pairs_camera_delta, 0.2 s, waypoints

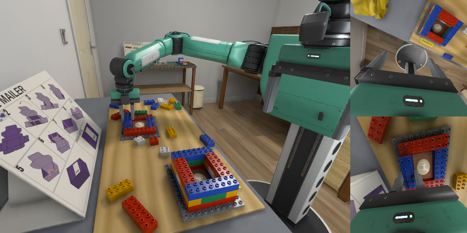R -203 2 751, -4 88 47, 98 -6 20, 30. L 226 1 319, -2 91 42, -51 -37 77, 110. Base. Camera 389, 3 -91 -42

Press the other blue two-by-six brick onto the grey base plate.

R: position x=+0 y=+7 z=+3 grip=-10 | L: position x=+0 y=+0 z=+0
